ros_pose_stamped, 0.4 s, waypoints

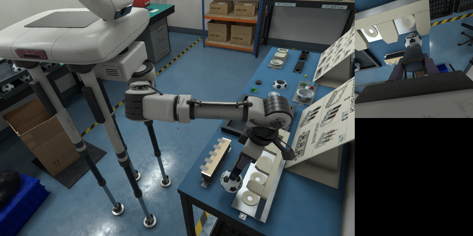R 705 -256 1051, -24 6 -97, -25 -97 0, 49. Base. Camera 689 -716 1631, -29 69 -66, 95 31 -10
pose: {position: {x: 0.7051, y: -0.2563, z: 1.0510}, orientation: {x: -0.984, y: 0.123, z: 0.125, w: 0.015}}
gripper: {position: 0.0485}
base: {forward: 0.0000, left: 0.0000, turn_left: 0.000}

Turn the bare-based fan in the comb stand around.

pose: {position: {x: 0.7450, y: -0.2633, z: 1.0423}, orientation: {x: -0.985, y: 0.128, z: 0.118, w: 0.013}}
gripper: {position: 0.0351}
base: {forward: 0.0001, left: 0.0001, turn_left: 0.000}
